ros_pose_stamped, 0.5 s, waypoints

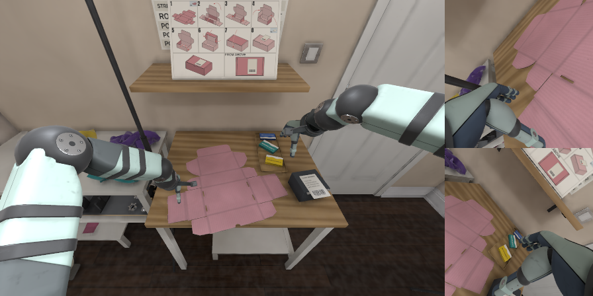R 570 -218 1084, 2 6 -100, 100 4 2, 81, tips 13 -10 103, 18 89 104, 3 90 105, -11 90 102. L 546 186 836, -14 -3 -99, -96 -24 14, 81, tips 13 10 103, 18 -89 104, 3 -90 105, -11 -90 102. Base. Head 0 42. Camera 138 0 1455, 74 0 -67, 0 -100 0
right_pose: {position: {x: 0.5700, y: -0.2179, z: 1.0836}, orientation: {x: -0.693, y: -0.720, z: -0.029, w: 0.013}}
right_gripper: {position: 0.0806}
right_thumb: {thumb_x: 0.0125, thumb_y: -0.0104, thumb_z: 0.1033}
right_index: {index_x: 0.0177, index_y: 0.0890, index_z: 0.1043}
right_middle: {middle_x: 0.0033, middle_y: 0.0896, middle_z: 0.1053}
right_ring: {ring_x: -0.0105, ring_y: 0.0899, ring_z: 0.1022}
left_pose: {position: {x: 0.5456, y: 0.1855, z: 0.8364}, orientation: {x: 0.786, y: -0.614, z: -0.044, w: 0.056}}
left_gripper: {position: 0.0806}
left_thumb: {thumb_x: 0.0126, thumb_y: 0.0103, thumb_z: 0.1033}
left_index: {index_x: 0.0177, index_y: -0.0890, index_z: 0.1043}
left_middle: {middle_x: 0.0034, middle_y: -0.0895, middle_z: 0.1053}
left_ring: {ring_x: -0.0105, ring_y: -0.0901, ring_z: 0.1021}
base: {forward: 0.0000, left: 0.0000, turn_left: 0.000}
head: {pan: 0.002, tilt: 0.732}

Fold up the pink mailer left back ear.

right_pose: {position: {x: 0.7001, y: -0.2073, z: 0.9414}, orientation: {x: -0.643, y: -0.755, z: -0.123, w: -0.049}}
right_thumb: {thumb_x: 0.0125, thumb_y: -0.0103, thumb_z: 0.1033}
left_pose: {position: {x: 0.5456, y: 0.1860, z: 0.8371}, orientation: {x: 0.786, y: -0.614, z: -0.044, w: 0.056}}
base: {forward: 0.0001, left: 0.0000, turn_left: 0.000}
